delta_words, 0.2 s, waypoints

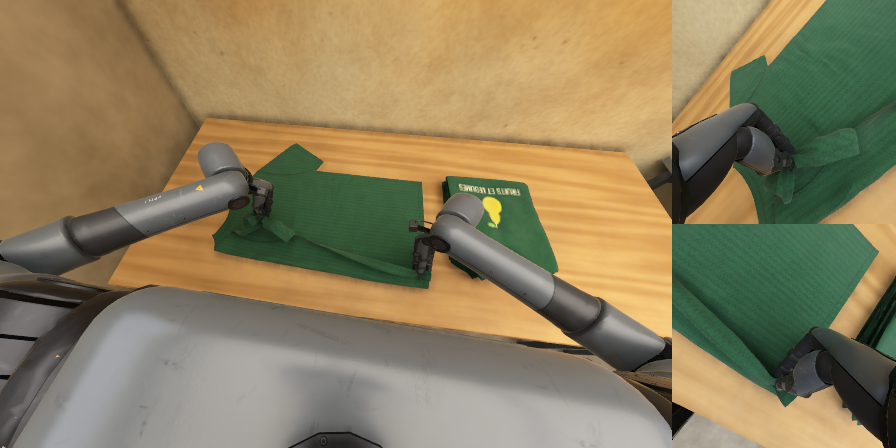R 233 616 190, -11 74 -66, 11 67 73, 0, tips 14 38 124, 24 51 125, 6 52 126, -13 48 121. L -212 565 340, -11 93 -36, -28 -38 -88, 0, tips 14 -38 124, 24 -51 125, 6 -53 125, -13 -48 121. Base. Head 9 62. Camera 671, 0 88 47, 100 0 0

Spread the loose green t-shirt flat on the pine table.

R right 1 down 3 away 7 tipnear 4 tipleft 1t509544475i498475487m500485492r500500500 L right 4 down 14 away 14 tipnear 8 cw 2 tipleft 3t509459478i498526486m500513493r500499500 B500500500 E500498
